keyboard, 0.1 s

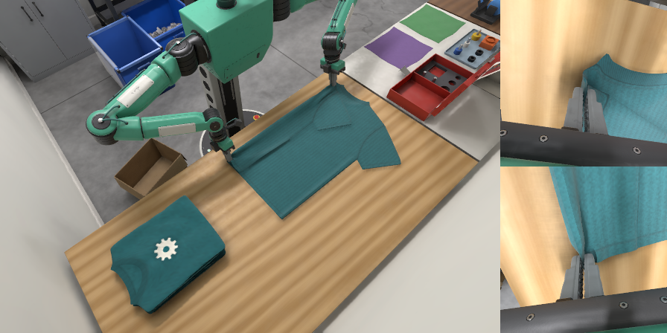R -163 1052 676, 16 97 -19, 62 -25 -75, 4. L 331 1050 1083, 16 97 -20, 60 -25 -76, 4. Base. Camera 1900, -6 86 51, 100 7 0

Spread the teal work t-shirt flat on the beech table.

R> a1 f1 w2 i1 j1 x1 L> a1 f1 w1 i1 x2
